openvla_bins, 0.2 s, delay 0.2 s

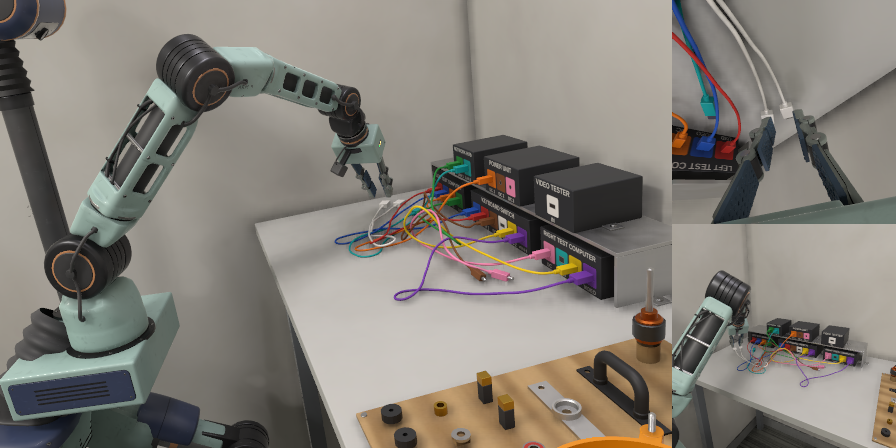R 99 -83 1428, 34 56 76, -91 -1 41, 28. Base. Camera 444, -14 -94 -32

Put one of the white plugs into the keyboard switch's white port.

128 129 129 128 128 128 51 128 128 128
